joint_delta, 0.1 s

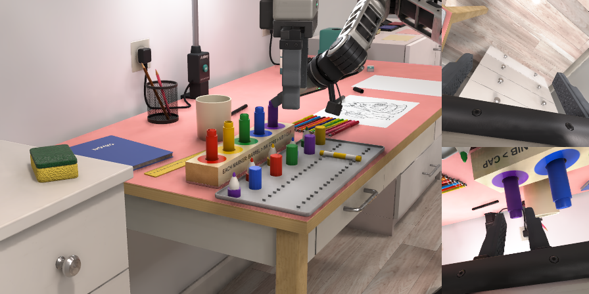R joints 119 51 -126 133 -134 94 -62, 454 -285 860, 66 -48 -58, 57 82 -3, 27. L joints -15 130 34 98 131 -97 28, 376 322 1022, 0 0 -100, 0 100 0, 110. Torso joints 240. Base. Camera 306 1178 1212, 18 -94 -30, -98 -19 -1

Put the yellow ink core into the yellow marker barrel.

R511521529498595462442500 B500500500
